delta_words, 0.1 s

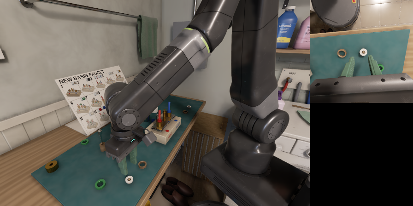R -82 362 319, 1 100 1, -50 1 -86, 35. Base. Camera 441, 0 42 91, 100 0 0

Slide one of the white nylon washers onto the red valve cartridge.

R left 3 down 19 near 6 tipaway 0
